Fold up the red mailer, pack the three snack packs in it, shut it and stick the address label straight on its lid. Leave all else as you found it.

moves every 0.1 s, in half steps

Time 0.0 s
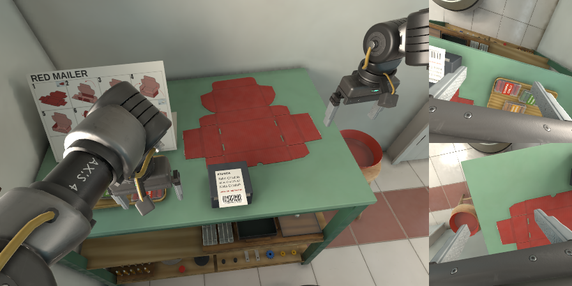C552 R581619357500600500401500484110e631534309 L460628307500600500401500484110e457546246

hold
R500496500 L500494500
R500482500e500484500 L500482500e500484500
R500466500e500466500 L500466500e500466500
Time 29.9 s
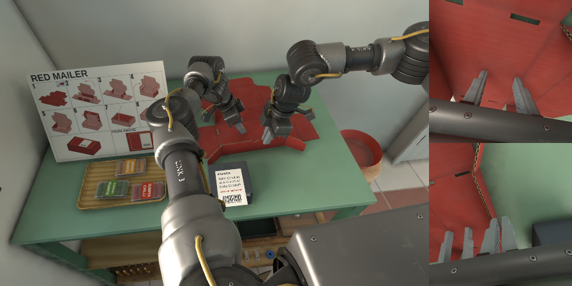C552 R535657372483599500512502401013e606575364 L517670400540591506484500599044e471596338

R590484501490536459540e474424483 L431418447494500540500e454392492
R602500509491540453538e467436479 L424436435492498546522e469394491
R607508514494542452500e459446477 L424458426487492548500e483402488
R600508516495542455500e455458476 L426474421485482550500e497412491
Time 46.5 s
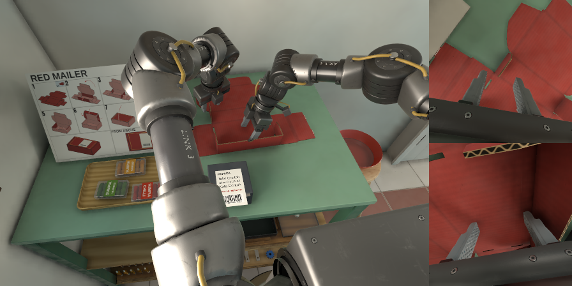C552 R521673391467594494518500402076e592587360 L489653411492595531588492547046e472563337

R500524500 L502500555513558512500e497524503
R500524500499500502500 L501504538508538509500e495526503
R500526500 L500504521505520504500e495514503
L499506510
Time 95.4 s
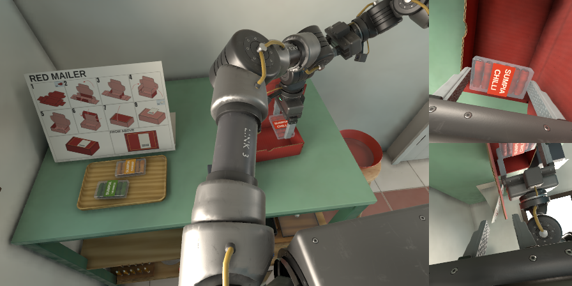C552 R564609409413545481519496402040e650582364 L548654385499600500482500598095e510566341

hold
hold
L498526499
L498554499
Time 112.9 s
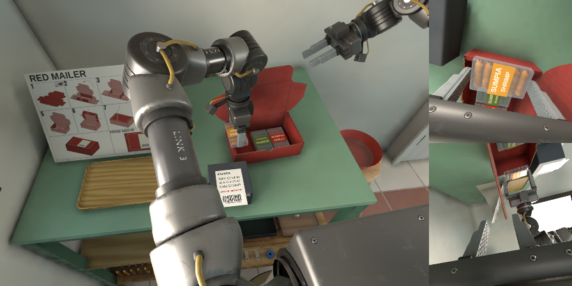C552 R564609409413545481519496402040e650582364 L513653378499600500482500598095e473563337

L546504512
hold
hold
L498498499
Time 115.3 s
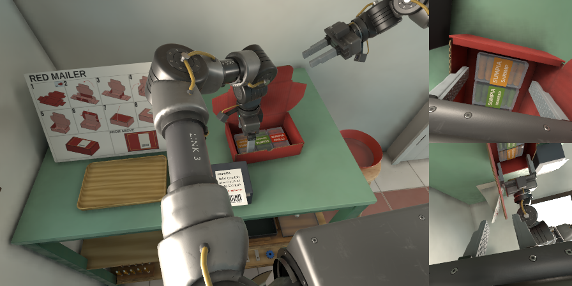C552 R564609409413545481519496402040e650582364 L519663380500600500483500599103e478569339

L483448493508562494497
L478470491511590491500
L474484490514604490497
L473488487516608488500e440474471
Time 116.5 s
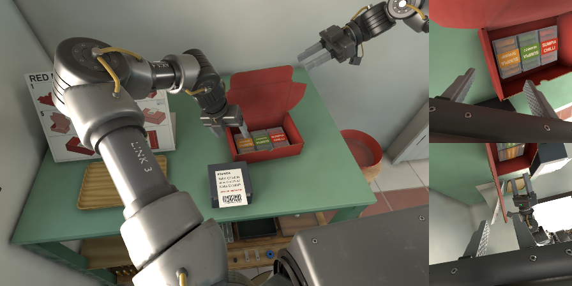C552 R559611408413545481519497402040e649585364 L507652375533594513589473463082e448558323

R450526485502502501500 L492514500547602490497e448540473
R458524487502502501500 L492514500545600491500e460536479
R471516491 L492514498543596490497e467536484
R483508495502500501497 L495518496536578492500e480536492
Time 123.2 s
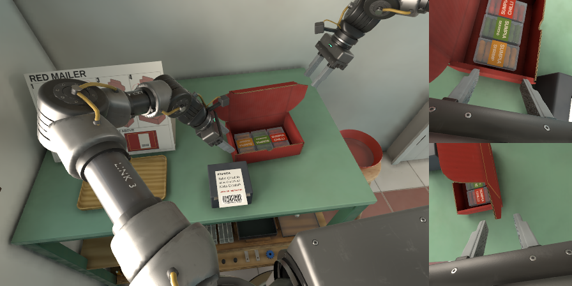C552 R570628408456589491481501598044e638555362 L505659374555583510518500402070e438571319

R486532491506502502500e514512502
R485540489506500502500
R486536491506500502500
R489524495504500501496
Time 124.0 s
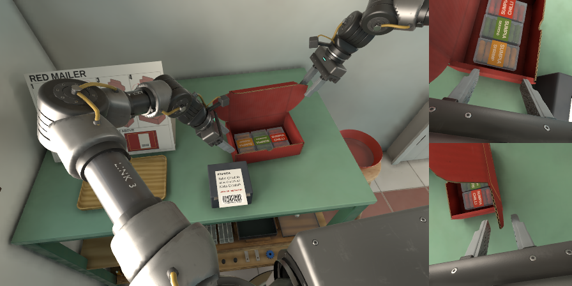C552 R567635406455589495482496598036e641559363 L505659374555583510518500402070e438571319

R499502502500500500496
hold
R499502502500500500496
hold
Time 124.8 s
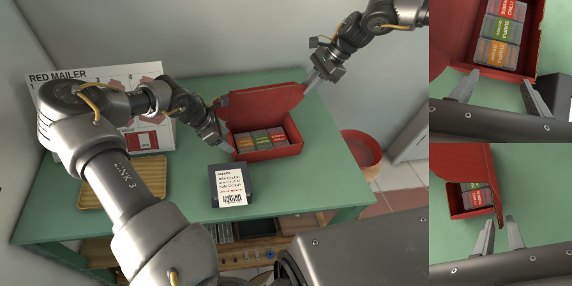C552 R567636406455589495482496598020e641559363 L505659374555583510518500402070e438571319

R499500502500500500496
hold
R499502502500500500496
R499502502
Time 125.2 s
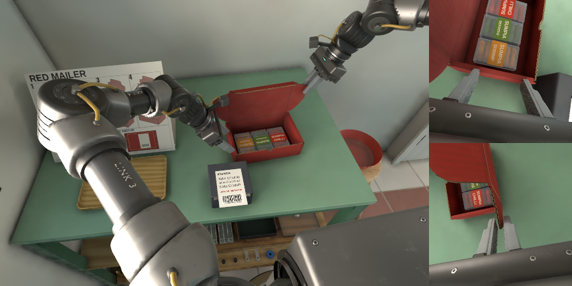C552 R567635406455589495482496598012e641559363 L505659374555583510518500402070e438571319

R499502502500500500497
hold
R499502502500500500497
hold
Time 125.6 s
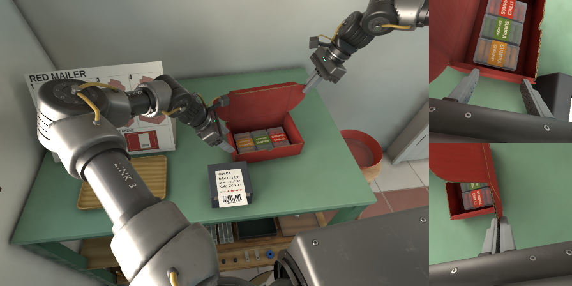C552 R567635406455589496482496598003e641559362 L505659374555583510518500402070e438571319

R499502502500500500497
hold
hold
R500502500498506499505
R499502489498532499500
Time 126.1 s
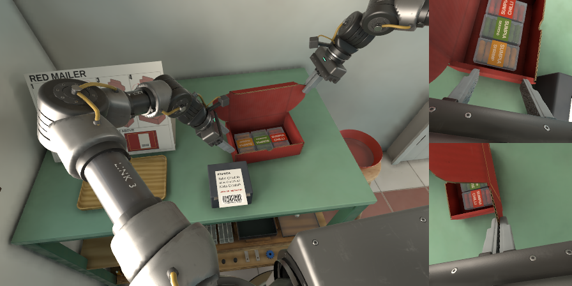C552 R567635406455589496482496598001e641559362 L505659374555583510518500402070e438571319

R498504479499562502500
R494504467499588504500
R488504463499600504500
R480504462496608505500e479490502
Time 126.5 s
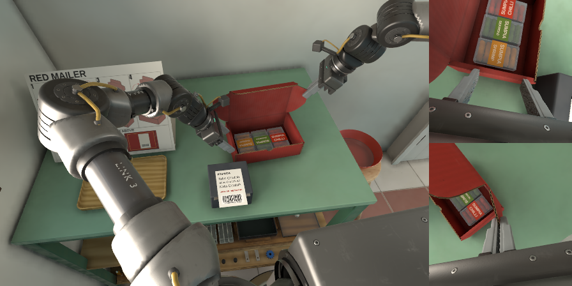C552 R567636400457588521537496593002e651561361 L505659374555583510518500402070e438571319

R471504466496610505500
R463504472497610503500
R459504477497608503500e350466506
R459504485497598503500e338452489
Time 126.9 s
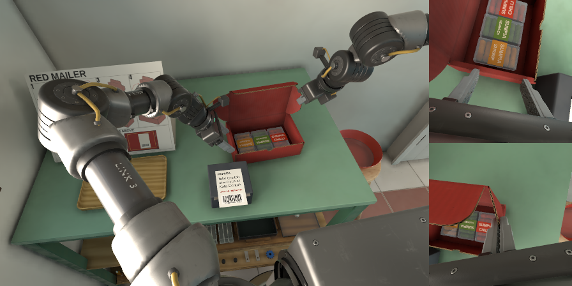C552 R561636394480587545591499542002e632556363 L505659374555583510518500402070e438571319

R463504491497586503500e347446473
R472504496497562501500e385464473
R479504500497544501500e425496485
R487504500497522501500e467512498
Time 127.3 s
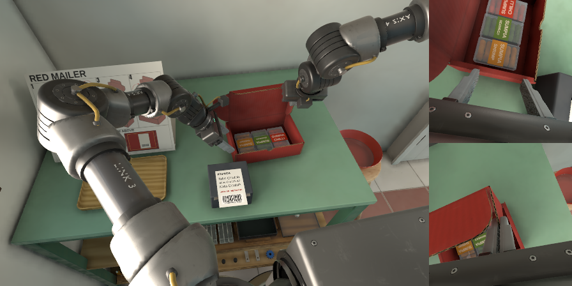C552 R555636393501587550600501496002e608549358 L505659374555583510518500402070e438571319

R496504501497502501500
R512504502499464497500
R526504504499428497500
R533504508497408495500
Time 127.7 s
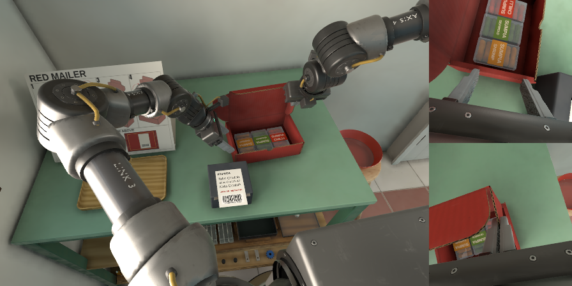C552 R557636393492587549599500516002e617550360 L505659374555583510518500402070e438571319

R532502512497412495500
R525502514499426497500
R517502512499444497514
R510502509499464497500
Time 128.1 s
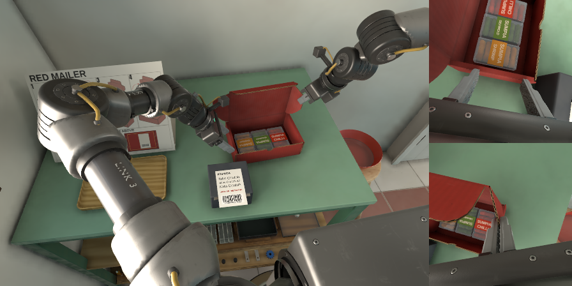C552 R563636395470587539577498563002e640554361 L505659374555583510518500402070e438571319

R507500504499480497522
R509488497500488500500e521488492
R517474493501488504529
R523474501504472514500
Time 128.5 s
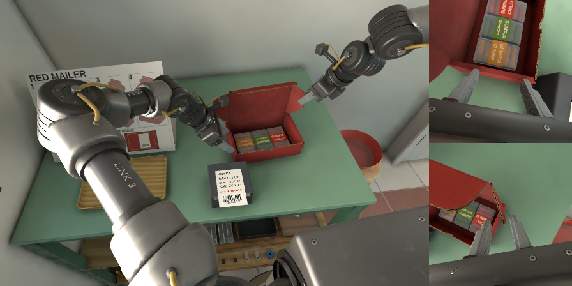C552 R565633394466587535569498572038e646552360 L505659374555583510518500402070e438571319

R524488516507450525500
R523508534512428537500
R521524546515416545500
R520530550516410549500
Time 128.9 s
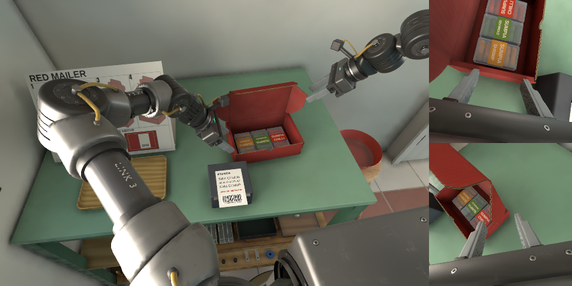C552 R569633399435574519531503595048e667566356 L505659374555583510518500402070e438571319

R517528547517414547500
R499522535513434538500
R477516520507458523500
R455508505503480511500
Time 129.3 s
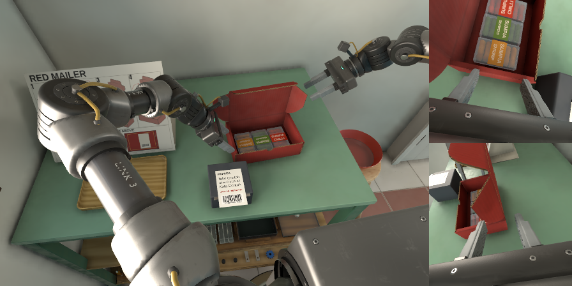C552 R570637406417554489484497599048e663579360 L505659374555583510518500402070e438571319

R447504494
R448502486
R455502482
R457502483
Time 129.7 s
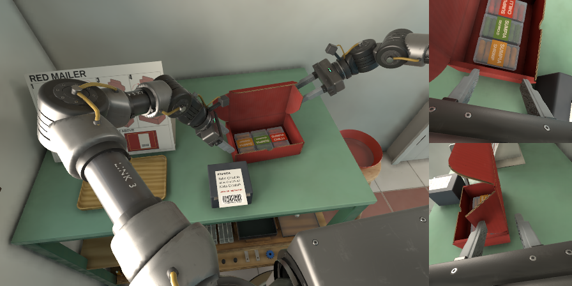C552 R561638404416553486481496598048e658581362 L505659374555583510518500402070e438571319

R459502485500502500496e484496505
R456502486
R455500488500500500500
R457502491500500500496
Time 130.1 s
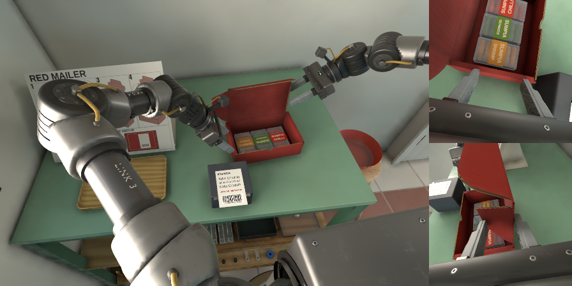C552 R553638401416553487482496598044e653580363 L505659374555583510518500402070e438571319

R464502495
R474502502500500500496
R484500512
R491502516500500500496
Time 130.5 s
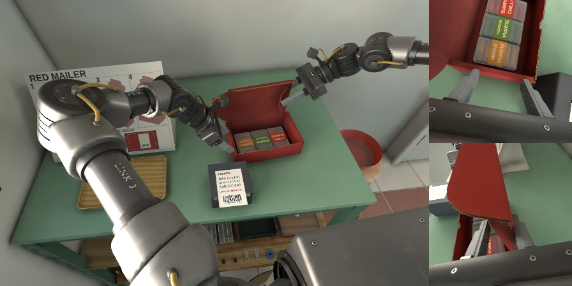C552 R546638400416553487482496598036e649581364 L505659374555583510518500402070e438571319

R495502515
R498502512500502500496
hold
R501502503500500500496
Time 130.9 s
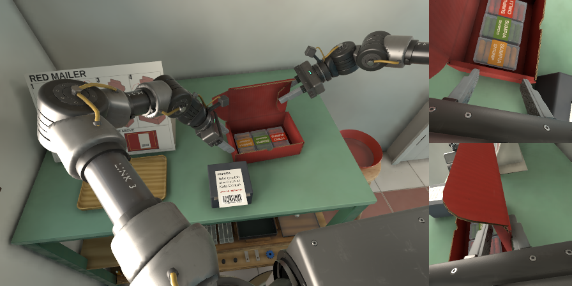C552 R546638402416553487482496598029e648581364 L505659374555583510518500402070e438571319

R501502503
R501502503500500500496
hold
R499502502500502500496
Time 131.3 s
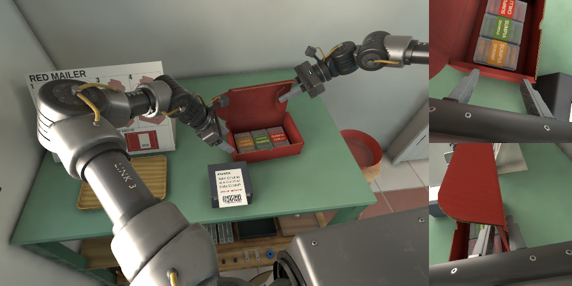C552 R546638402416553487481496598021e648581364 L505659374555583510518500402070e438571319

hold
R499502502500500500496
hold
R499502502500500500496
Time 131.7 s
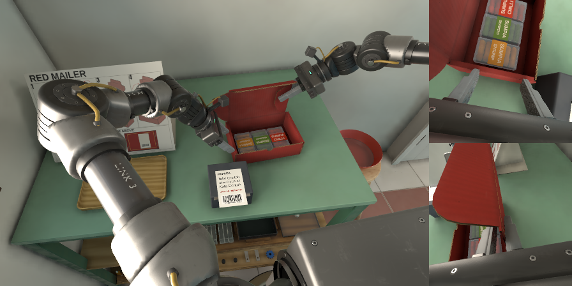C552 R546638402416553487482496598014e648581364 L505659374555583510518500402070e438571319

hold
R499502502500500500497
hold
hold
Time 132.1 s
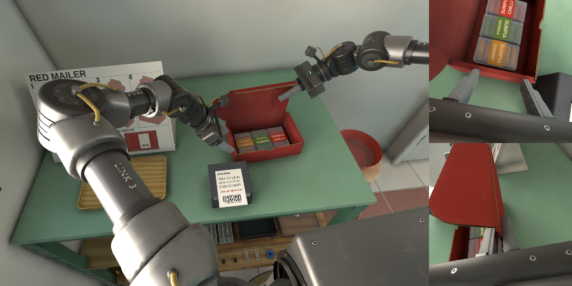C552 R546638402416553486481496598008e648581364 L505659374555583510518500402070e438571319

R499502504500502500500
R499502504500502500497
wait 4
R498502499500502500510
R498502493500502500526
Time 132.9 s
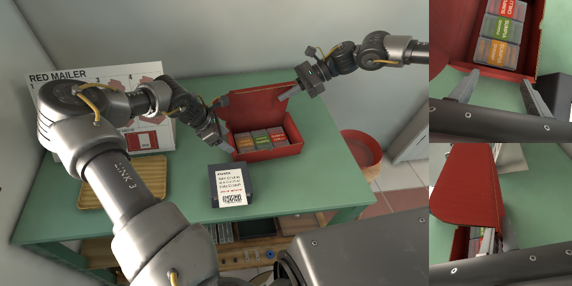C552 R546638402416553486481496598008e647581365 L505659374555583510518500402070e438571319

R498502487
R501502484500502500537 L500510500
R503502482500502500500 L497488501499500504500
R510502482500502500526 L492460506499500504497
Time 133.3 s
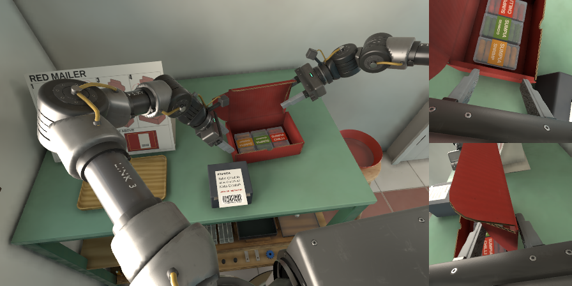C552 R546638399416553487482496598052e650581364 L505659374554584510518500402070e438570319

R517500480 L474422517501500504497
R529500482 L452400525501500509497
R545500491 L433394534503500511500
R560504502501500498500 L425402540502500513497
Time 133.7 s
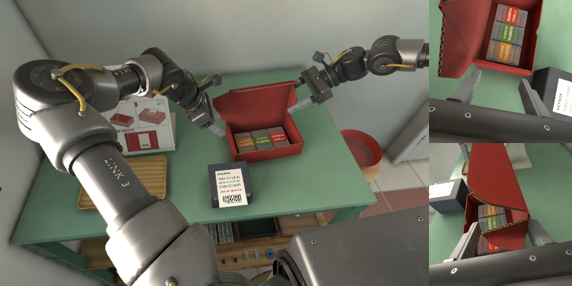C552 R551638396416553487482496598070e656580362 L497642379550586511518502402065e437559315

R568522498500500485500 L436416551501500511500
R562544484501500469500 L462432555501500511497
R538570459504500453500 L495460549
R515584444505500443500 L515482538501500504497e537500530
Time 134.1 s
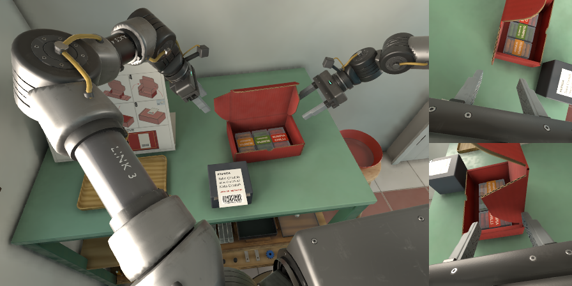C552 R562644394424564488482497598070e660575361 L488628388545589512518504402059e444550317

R502580453505500451500 L514496521
R499566470504500466500 L505500510500500500497
R502548486
R502526494500500494500 L503500499500500500497
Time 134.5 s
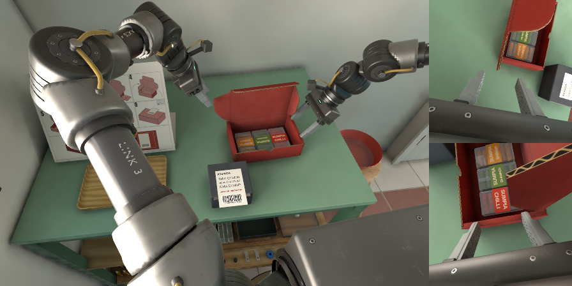C552 R563658386445583491482498598070e651572363 L490627392544589511518504402053e447551320

R504522495
L501502503500500500497
hold
L499502504500500500497
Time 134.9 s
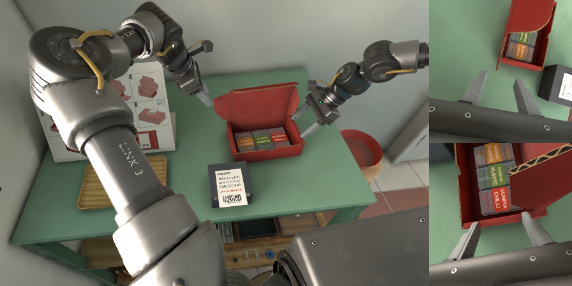C552 R563658386445583492482498598070e650572363 L490627391544589512518504402047e447551320

hold
hold
hold
L499502504
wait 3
L505510506
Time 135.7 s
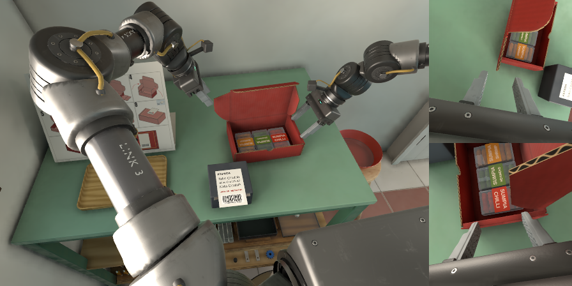C552 R563658386445583492482498598070e650572363 L490627391544589512518504402044e447551320

L512520510498502499500
L519532512498504499500
L525540514
L521536513500504500500
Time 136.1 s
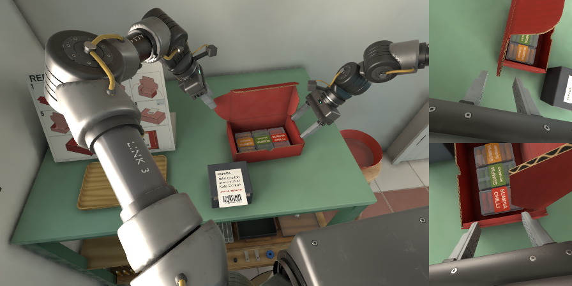C552 R563658386445583492482498598070e650572363 L493631393544589510516503401044e449554323

L514526509500502500496
L506512506
hold
L499502504500500500496
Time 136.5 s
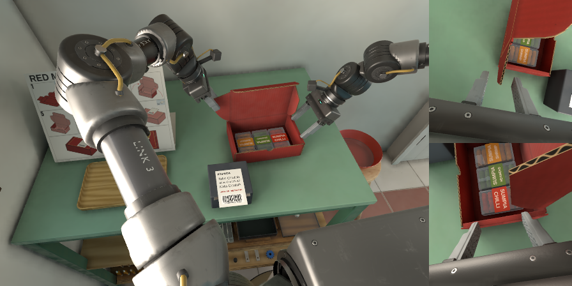C552 R563658386445583492482498598070e650572363 L495635394545589510515504401040e451556325

L499502502
L499502502500500500496
hold
L499502502500500500496
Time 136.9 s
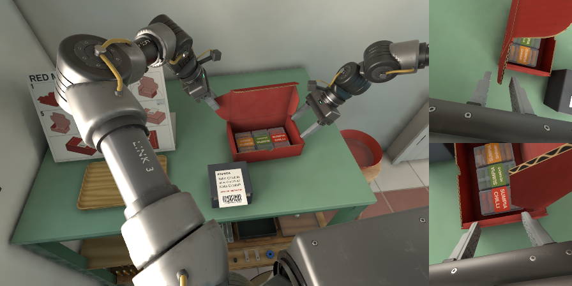C552 R563658386445583492482498598070e650572363 L495635394544589510515504401032e451556325

hold
L499502502498500499496
hold
L501502504500500500496
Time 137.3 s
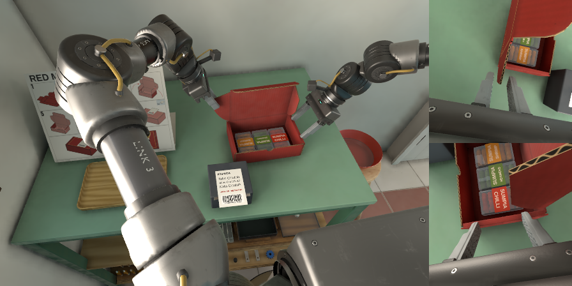C552 R563658386445583492482498598070e650572363 L495635394545589510515503401024e451557325

hold
L499502502500500500496
L499502502
L499502502500500500496
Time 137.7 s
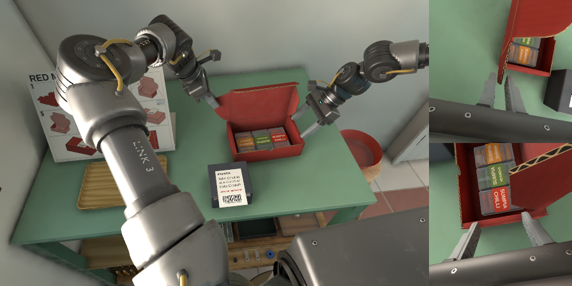C552 R563658386445583492482498598070e650572363 L495636394545589510515503401016e451557325

hold
L499502502500500500497
hold
L501500503498500499497
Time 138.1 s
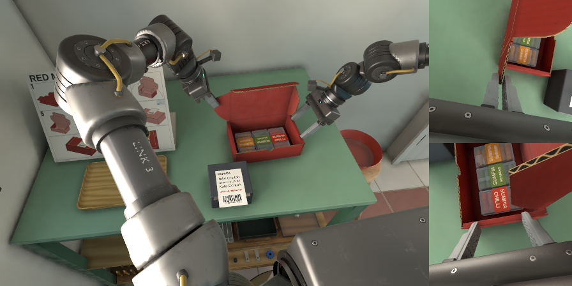C552 R563658386445583492482498598070e650572363 L495636394545589510515504401008e450557325

hold
hold
L500502500500496500497
L503504490500470500500
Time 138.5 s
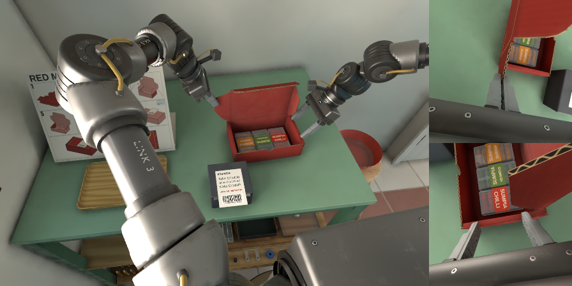C552 R563658386445583492482498598070e650572363 L495635394544589510516503401002e451556325

L508504480501438498500
R501522496 L516504469501410496505
L523504467499398496500e459504469
L532502472497392495500e497492495
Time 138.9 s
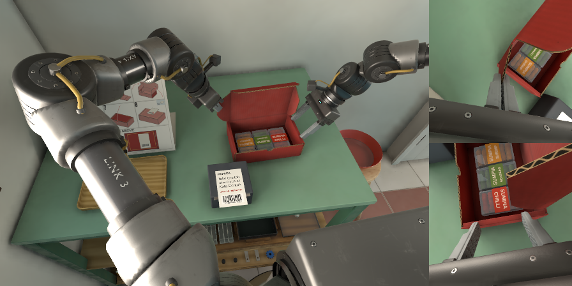C552 R563658386445583492482498598070e650572363 L497636389536588530557504418002e439558317

L538502478497390495500e537482524
L541504488499390496500e577474549
L542504494499392496500e612468564
L541504502499402496500e629472565
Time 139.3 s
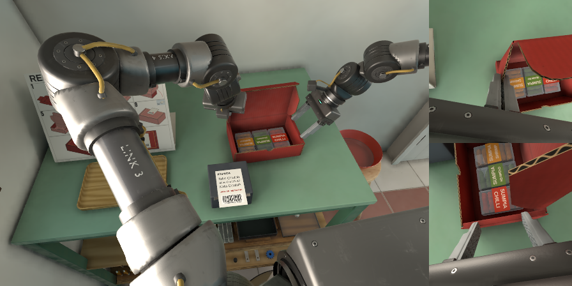C552 R563658386445583492482498598070e650572363 L505636384505587549599501489002e451554324

L536502507499414497500e627480556
L526504510499434497500e606480537
L518504510501454498500e582474519
L508504507501476498500
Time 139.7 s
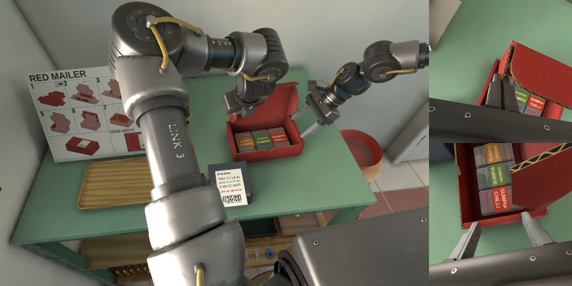C552 R563658386445583492482498598070e650572363 L510636385484587546594499533002e473549332

L501502504500496500500
L485504502497536501500
L471504499497570501500
L463504499499590502500
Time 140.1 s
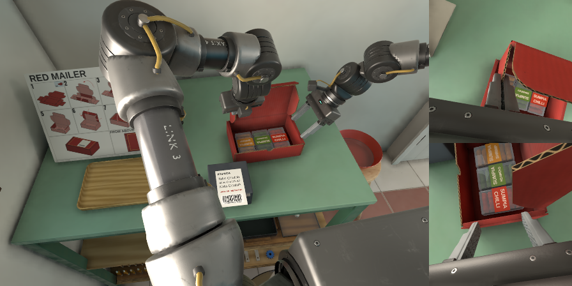C552 R563659386445583492482498598070e650572363 L509636385492588548598500518002e465549329

L461504503499590502500
L469504507499574502500
L478502510499556502514
L487502508499536502500
